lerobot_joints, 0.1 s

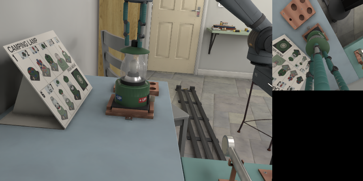R joints -32 35 42 41 -42 120 39, 637 60 253, 0 -1 -100, -99 -12 0, 42. Torso joints 759. Camera 590 985 406, 3 -94 -34, -100 -6 7
{"j1.pos": -32.2, "j2.pos": 34.9, "j3.pos": 41.8, "j4.pos": 40.7, "j5.pos": -41.7, "j6.pos": 120.5, "j7.pos": 39.4, "grip.pos": 33, "t1.pos": 759.4}

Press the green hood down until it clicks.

{"j1.pos": -32.7, "j2.pos": 35.5, "j3.pos": 41.9, "j4.pos": 41.0, "j5.pos": -41.3, "j6.pos": 119.9, "j7.pos": 39.6, "grip.pos": 33, "t1.pos": 759.5}
